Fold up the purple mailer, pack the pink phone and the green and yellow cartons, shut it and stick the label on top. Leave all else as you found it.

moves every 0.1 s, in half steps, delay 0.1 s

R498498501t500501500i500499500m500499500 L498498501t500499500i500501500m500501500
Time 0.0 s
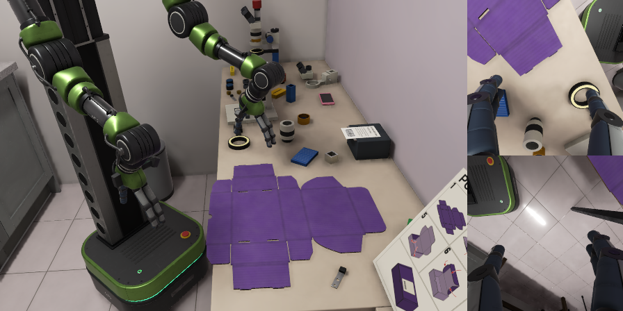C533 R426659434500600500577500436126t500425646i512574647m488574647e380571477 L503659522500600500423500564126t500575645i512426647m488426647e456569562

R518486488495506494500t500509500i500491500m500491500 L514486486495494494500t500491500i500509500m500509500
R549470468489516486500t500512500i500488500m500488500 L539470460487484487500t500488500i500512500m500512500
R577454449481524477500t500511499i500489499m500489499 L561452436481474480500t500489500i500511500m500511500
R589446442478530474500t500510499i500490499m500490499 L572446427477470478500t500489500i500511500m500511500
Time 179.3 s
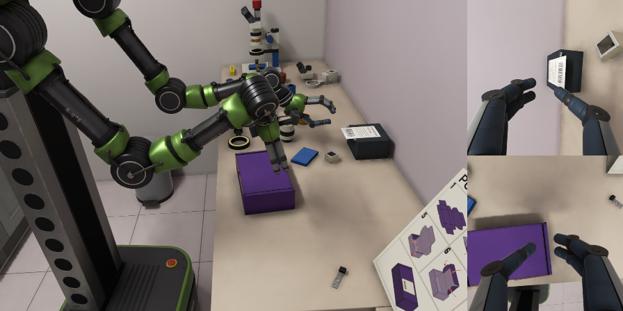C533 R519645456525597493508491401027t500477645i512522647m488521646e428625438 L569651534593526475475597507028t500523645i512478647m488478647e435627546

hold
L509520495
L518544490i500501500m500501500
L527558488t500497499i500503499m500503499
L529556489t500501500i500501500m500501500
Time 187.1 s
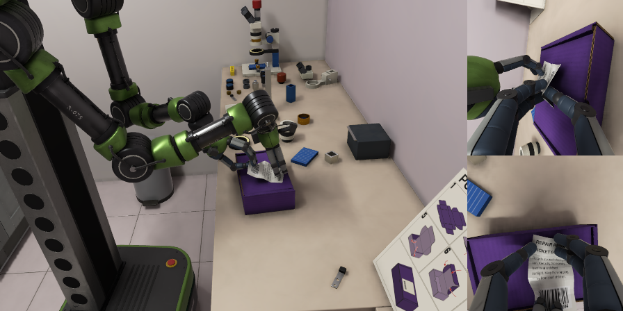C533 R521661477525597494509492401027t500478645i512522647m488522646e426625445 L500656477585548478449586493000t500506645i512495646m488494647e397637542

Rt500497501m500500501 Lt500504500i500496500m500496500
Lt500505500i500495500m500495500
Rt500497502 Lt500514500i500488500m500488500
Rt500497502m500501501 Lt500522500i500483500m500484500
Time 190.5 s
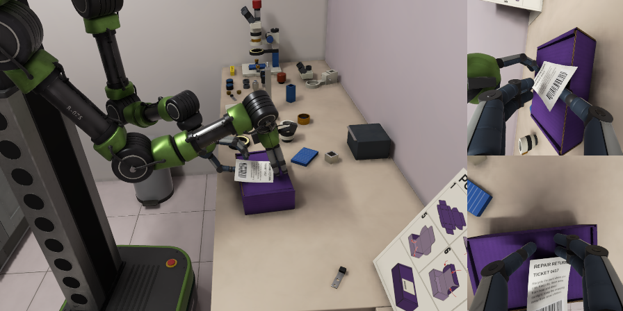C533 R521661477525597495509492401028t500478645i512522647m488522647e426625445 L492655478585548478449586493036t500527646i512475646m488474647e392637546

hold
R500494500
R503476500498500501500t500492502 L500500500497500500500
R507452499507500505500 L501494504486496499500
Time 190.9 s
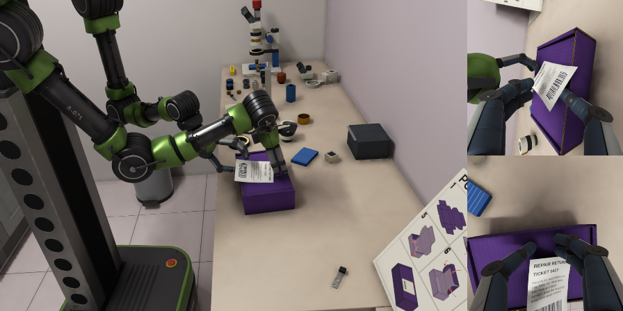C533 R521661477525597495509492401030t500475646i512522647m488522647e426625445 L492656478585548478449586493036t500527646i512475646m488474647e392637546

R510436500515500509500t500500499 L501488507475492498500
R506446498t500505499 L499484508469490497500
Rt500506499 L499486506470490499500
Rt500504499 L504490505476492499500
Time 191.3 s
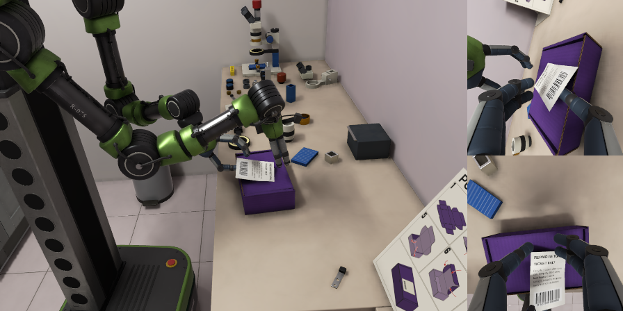C533 R522653477521598501509499400031t500474646i512522647m488522647e430623445 L493654479586544476451584479036t500527646i512475646m488474647e389637548

L508494504478492502500
L518498506478492505500
L525502505474490509500
L528504505475490510500
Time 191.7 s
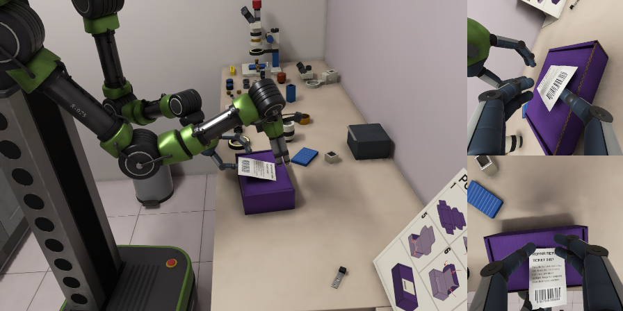C533 R522652477521598501509499400028t500477645i512522647m488522647e431623444 L495653480587543474451580466036t500527646i512475646m488474647e388637549

R497500500 L527508504479490515500
R494512499 L525514502487494519500
R492524499 L523518502492496522500
R492524499 L516516500496500517500
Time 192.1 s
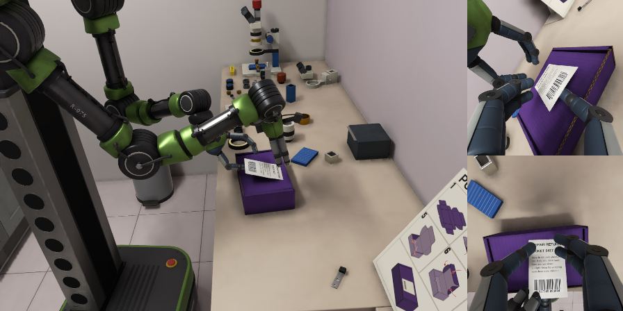C533 R522653477521598501509499400028t500477645i512522647m488522647e431623444 L500655480584547473446571454036t500527646i512475646m488474647e390637547

L506508501498500510500
hold
Lt500500499
hold
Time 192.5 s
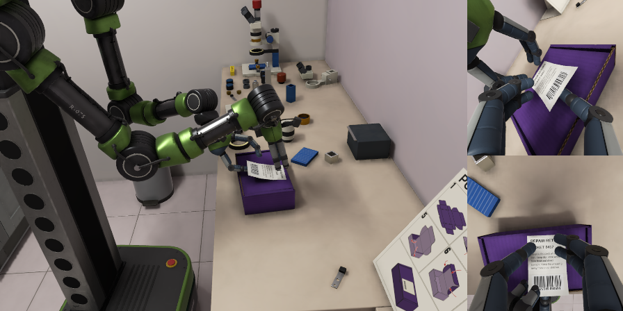C533 R522656477521598501509499400028t500477645i512522647m488522647e429624444 L501657480581552473442566453036t500527646i512475646m488474647e393637545

hold
hold
hold
R497518497 Lt500500501
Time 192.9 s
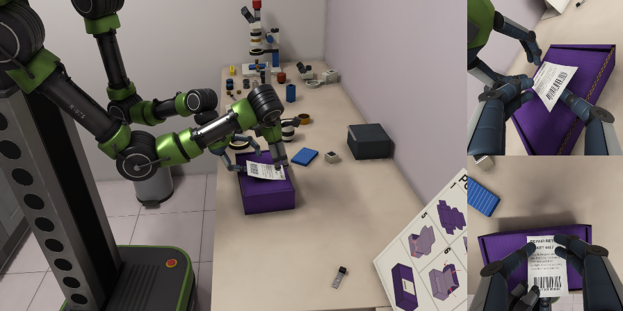C533 R522656477521598501509499400028t500477645i512522647m488522647e429624444 L501657480581552473442566453036t500527645i512475646m488474647e393637545

R498536494497500500500
R498544494
R499534498
R497518500
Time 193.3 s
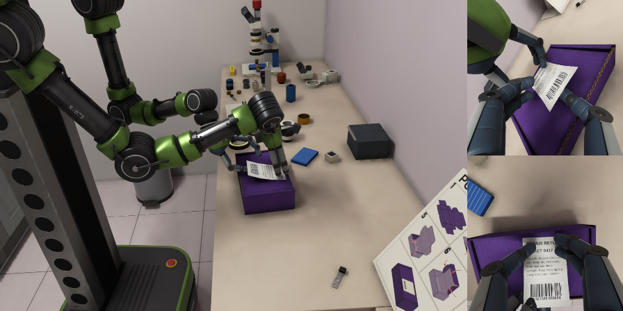C533 R522661476521598500509498400028t500477645i512522647m488522647e428624444 L501657480581552473442566453036t500527646i512475646m488474647e393637545

hold
R497498500500500503500
R492488499501500504500
R480486498502500509500
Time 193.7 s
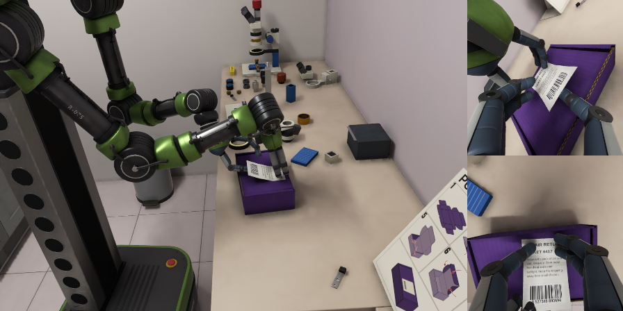C533 R521661476520598499509497400028t500477645i512522647m488522646e428624444 L501657480581552473442567453036t500527646i512475646m488474647e393637545

R469488497502500509500
R470504499 L500498500
R479518499
R490520500 L503500500
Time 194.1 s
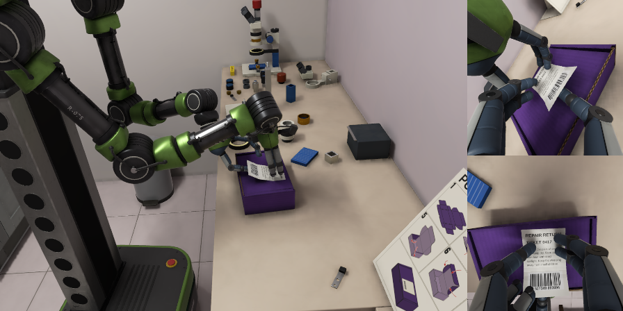C533 R517661476516599500509499400028t500477645i512522647m488522647e427625444 L501657480581552473442567453036t500527646i512475646m488474647e393637545

hold
hold
R496510501m500500501
hold
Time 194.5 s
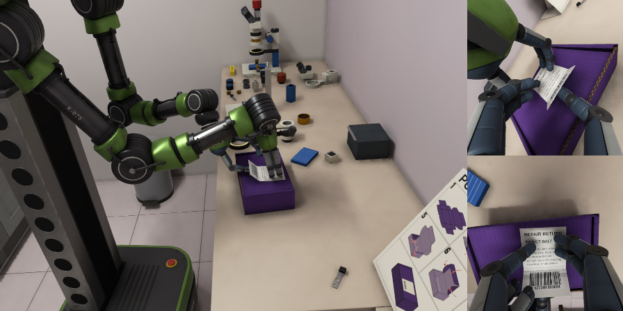C533 R517662476516599500509498400028t500477645i512522647m488522646e426625444 L502657480581552473442567453036t500527646i512475646m488474647e394637545

hold
L490498500
L483498498
L476498499
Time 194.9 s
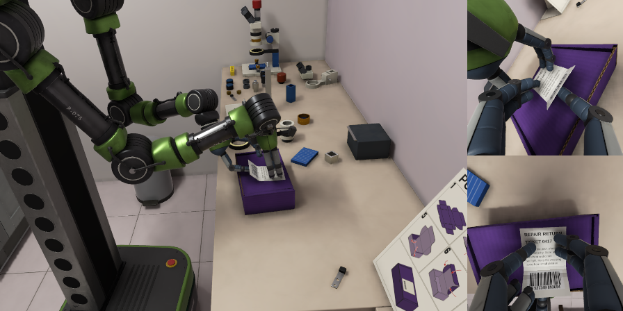C533 R517662476516599500509498400028t500477645i512522647m488522646e426625444 L501657480581552473442567453036t500528646i512475646m488474647e394637545

Rm500500502 L473498499t500499499
L473496499
L475496498
Rt500500501m500503502 L476496499
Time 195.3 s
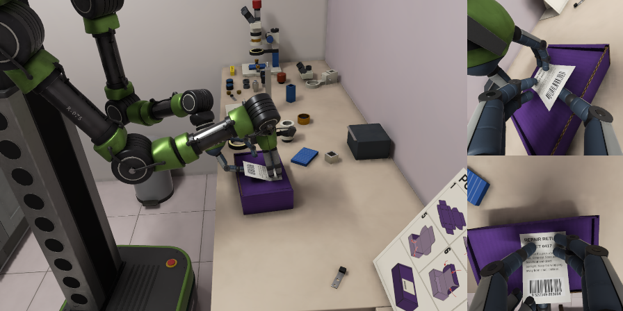C533 R517662476516599500509499400026t500477645i512522647m488519646e426625444 L498657480581552473442567453035t500527645i512475646m488474647e391637546

Rm500505502 L473498499
L466498500
Rm500506503 L459498498
Rt500498501m500507503 L467498498
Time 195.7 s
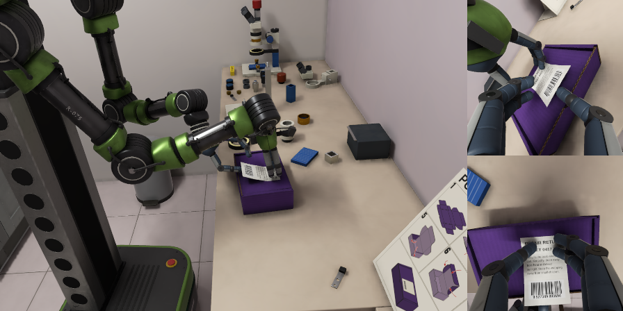C533 R517662476516599500509499400025t500478646i512522647m488519646e426625444 L493656480581552473442567453035t500526645i512475646m488474647e388637548

hold
Rm500508502
Rt500498500m500509502
Rt500497500
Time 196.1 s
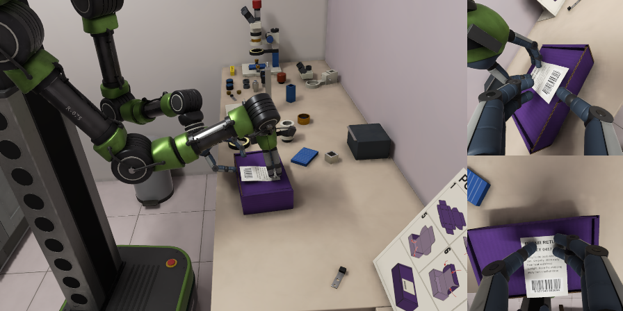C533 R517662476516599500509499400025t500478646i512522647m488519646e426625444 L490656480581552473442567453035t500526645i512475646m488474647e386637550

Rm500510502
R497502497t500503499i500497499m500501500 L479498507t500496500i500504500m500505500
R496490498t500511497i500491498m500493499 L447498521502500499500
R484482500498500501500t500519493i500485495m500487496 L429500527505500496500i500504500m500505500
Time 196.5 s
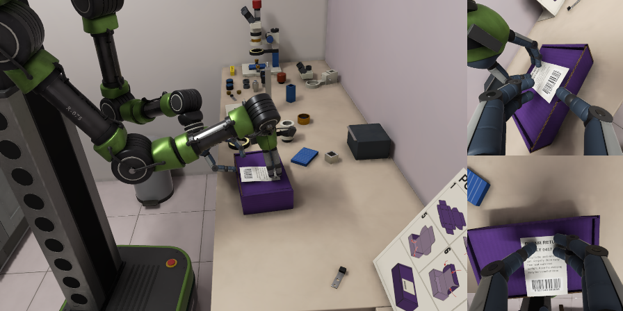C533 R517662476516599500509499400024t500479645i512521646m488519645e426625444 L488656480581552473442566453032t500525645i512476646m488476647e385637551

R466478502t500521491i500484494m500484494 L441502523508502494500t500496500i500504500m500505500
R456492503t500516493i500487495m500486495 L464508509515504490500i500504500m500504500
R466508502t500488506i500507504m500508504 L484512500517504489500t500496500i500504500
R482514500t500485507 L495512497514502491500t500499500i500501500
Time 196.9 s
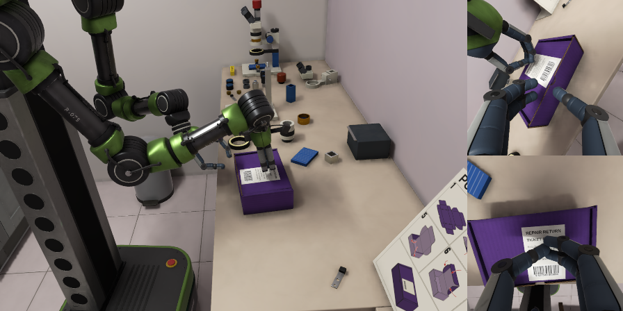C533 R511660476516599500509498400000t500498638i512506642m488506642e423627443 L479657484583550475444571458022t500520645i512481646m488482647e378635557

Rt500486506 L499506498
Lt500499500i500501500m500501500
Rt500498501 Lt500497499i500503499m500503499
hold
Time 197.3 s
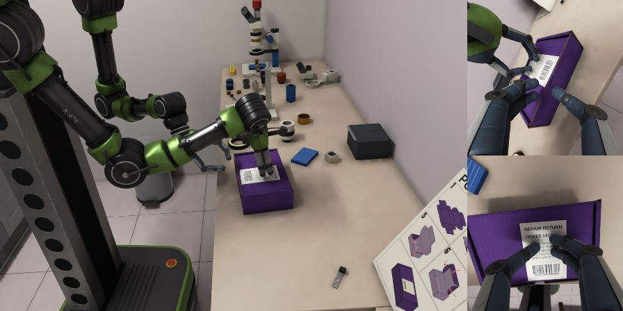C533 R511661476515599500509498400015t500483645i512515646m488516646e421628443 L479658484584549477446575461020t500519645i512482646m488483646e378635558

R496504501 L497500500503502497500t500501500i500499500m500499500
R495512504 L496504498508502494500t500499500i500501500m500501500
R495514504 L495514497518504488500m500502500
L495524494529506481500t500498500i500502500
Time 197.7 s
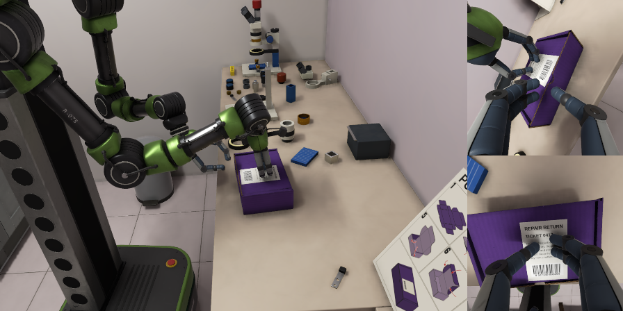C533 R510662476516599500509498400016t500483645i512515646m488516646e421628443 L479658483585548477447577464017t500517644i512484646m488484646e378635559

R493500501 L498532491535508476500t500501501i500499501m500498501
R486488499500500500500m500499501 L498534488538508474500
R475482498 L498534488539508475500t500502501
R461484496 L497534490541510474500
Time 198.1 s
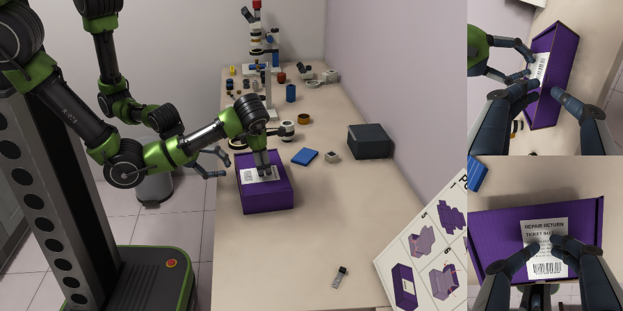C533 R509661476515599499509498400016t500483645i512515646m488516647e420628443 L479664482590540482457588482017t500517645i512483647m488484647e380635560

R461502496 L508540494535508476500
R469520497 L523548497527506480500
R486524499 L527542498517504489500
L518526500509502495500
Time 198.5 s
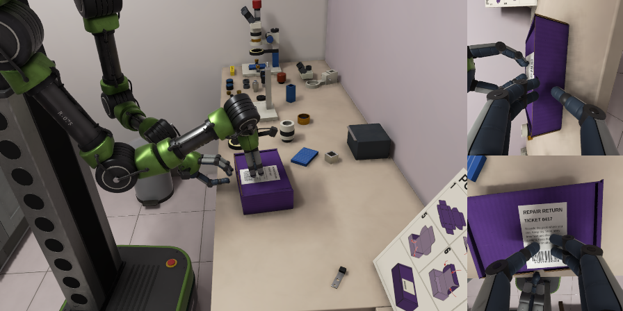C533 R503662476516599500509498400015t500483645i512515646m488516647e415631442 L481671481594531485469595502018t500518645i512483647m488483647e383636559

R494500499
R487488500
R474484500m500501500
R465484498m500501500
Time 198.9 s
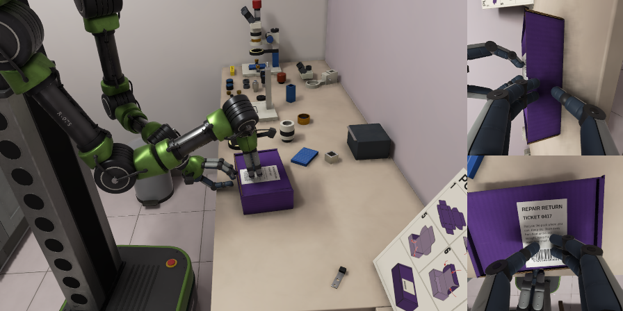C533 R502662476516599499509498400016t500483645i512515646m488515647e414631442 L483673481594531486470595505018t500518645i512483647m488483647e384636557

R463502497 Lm500499500
R473520496
R486524499
hold
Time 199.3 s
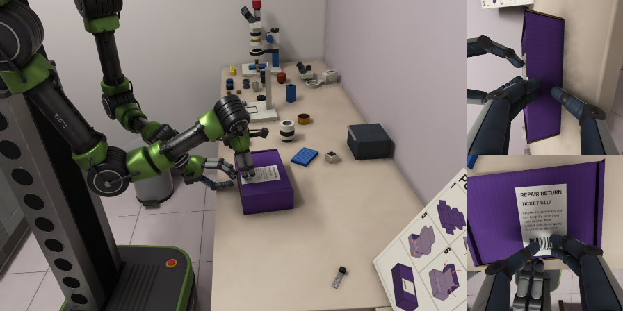C533 R497662475516599500509498400016t500483645i512515646m488516646e410633442 L483673481594531486470595505018t500518645i512483647m488483647e384636557

R497510500
hold
Rm500500501
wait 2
R498494501t500498501i500502501m500502502
R503480500t500494501i500506500m500506502
R523472502t500486500i500511500m500514501
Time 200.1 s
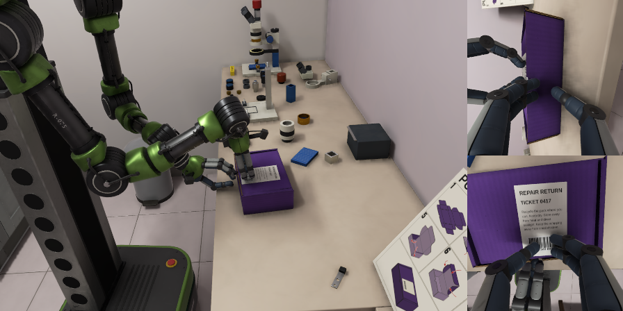C533 R497662475516599499509498400017t500482646i512516647m488516647e409633441 L483673481594531486469595505018t500518645i512483647m488483647e384636557

R547470503502498499500t500490500m500512500
R572482505m500506499
R586492507t500499500
R585504505 L502500499
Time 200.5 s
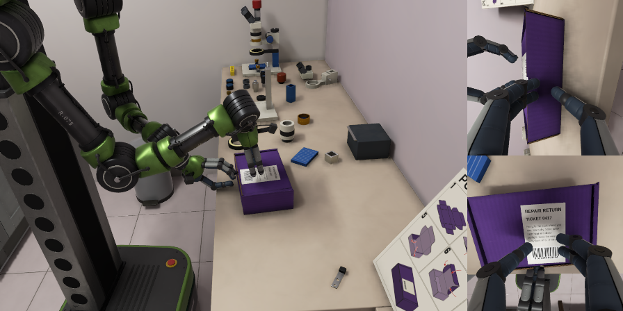C533 R505658476516599500510499401038t500471646i512526647m488528647e416630442 L483673481594531486469595505018t500518645i512483647m488483647e384636557

R571512504
R544520503 L502500499
R518524500
R489518499 L500498500
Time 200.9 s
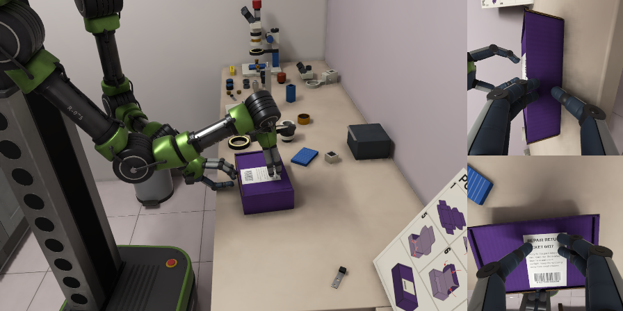C533 R517661477515599500510499401039t500472646i512527647m488527647e427625444 L483673481594531486469595505018t500518645i512483647m488483646e384636557

R467510498
R452508498
R448508496
R445508496
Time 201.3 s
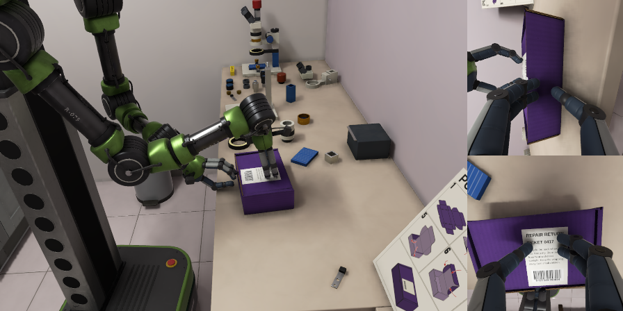C533 R513662477516599500510499401038t500472645i512527647m488527646e424627444 L483673481594531485469595505018t500518645i512483647m488483646e384636557

R445508496m500501501
R445508496
R445508496
R444508495
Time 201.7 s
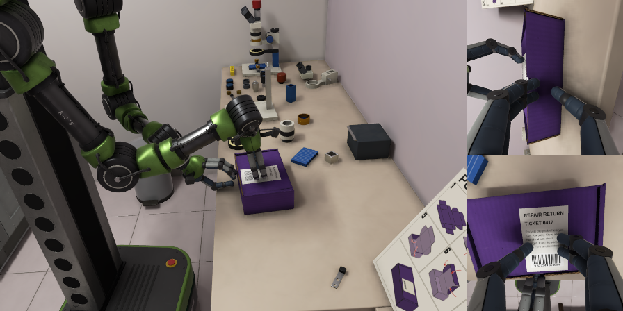C533 R504662476517599500510499401038t500472645i512527647m488526646e416630442 L483673481594531486470595505018t500518645i512483647m488483646e384636557

R447508495m500502501 Lm500499501
R461508496
hold
L500500500
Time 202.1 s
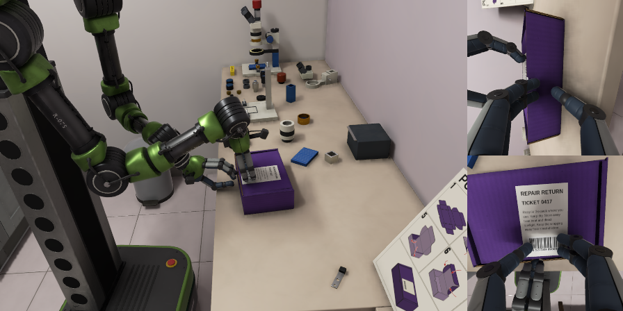C533 R497662475517599500510498401038t500472645i512527647m488526646e409633441 L483673481594531486470595505018t500518645i512483647m488483647e384636557

Rm500502502
Lm500498501
Rm500503502
R494498499
R494480499
R496462498 L489498499m500498500
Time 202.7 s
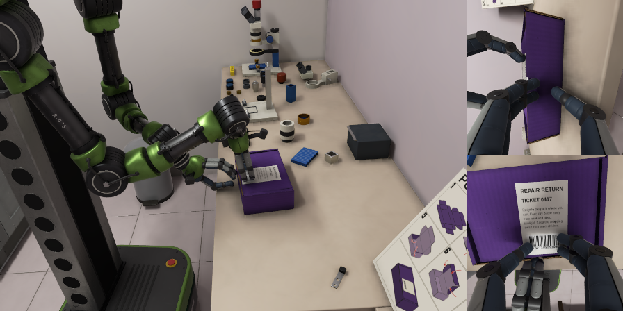C533 R497662475516599500510498401038t500472646i512527647m488527647e409633441 L483673481594531486470595505018t500518645i512483647m488483647e384636557

R497446500m500501500 L467496501
R497444484501500494500i500501500m500500499 L449490514t500508500i500492500m500491500
R490450456503500485500m500499499 L444478536t500511500i500489500m500490500
R485460429504500476500m500499499 L445464566t500509500
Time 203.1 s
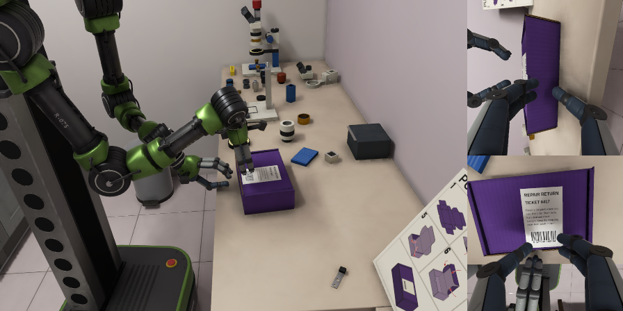C533 R497654474517598500510498401039t500472646i512527647m488528647e411632442 L478672482594531486469595505026t500522646i512480647m488478647e383636559

R483464413504500471500 L446452589
R485466409503500469500 L454454585
R486466411503500469500 L471468555
R489472426501500473500
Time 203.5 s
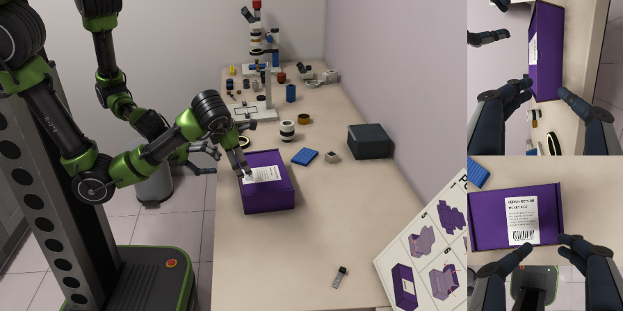C533 R495648460534594503510499401039t500472646i512528647m488528647e402635437 L470665495594531485469595505040t500529646i512473647m488472647e374631572

R493484454
L500500500
hold
hold
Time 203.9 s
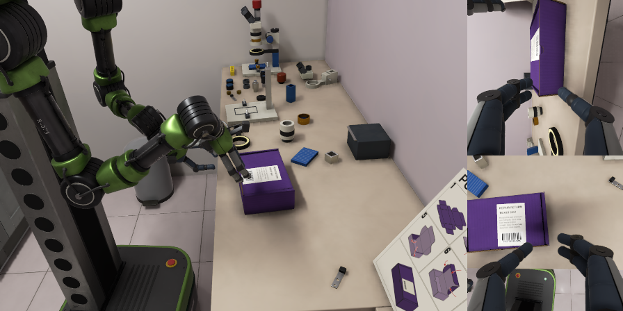C533 R494645452542590504510499401039t500472646i512528647m488528647e396636435 L469664497594531485469595505040t500529646i512472647m488472647e372630574

hold
R497498500
hold
hold
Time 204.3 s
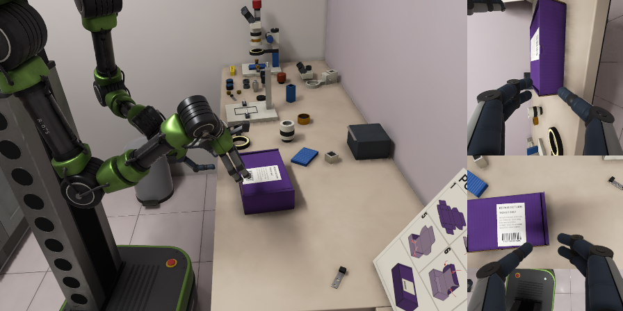C533 R494645452542591503510499401039t500472646i512528647m488528647e396636435 L469664497594531486469595505040t500529646i512472647m488472647e372630574

hold
hold
hold
hold
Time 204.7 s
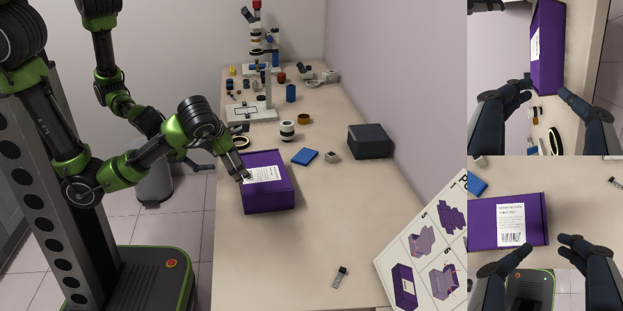C533 R494645452542591503510499401039t500472646i512528647m488528647e396636435 L469664497594531486469595505040t500529646i512472647m488472647e372630574

hold
hold
hold
hold
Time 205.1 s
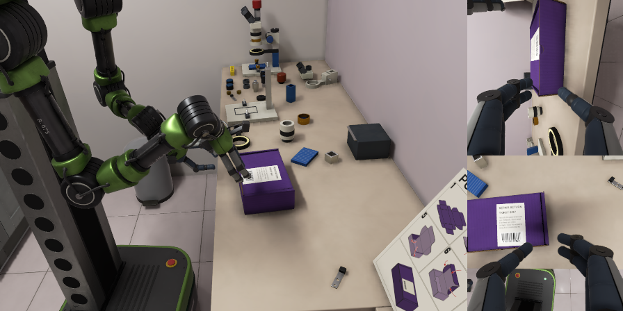C533 R494645452542591503510499401039t500472646i512528647m488528647e396636435 L469664497594531486469595505040t500529646i512472647m488472647e372630574

done
